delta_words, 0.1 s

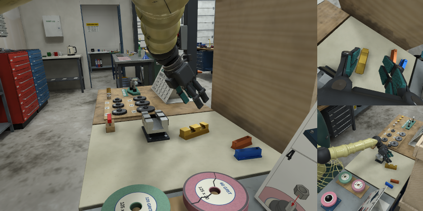R 120 205 713, 49 82 29, 52 0 -86, 64. Camera 357, -1 30 95, 100 3 0

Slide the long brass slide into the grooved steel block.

R right 12 down 18 away 11 tipaway 0
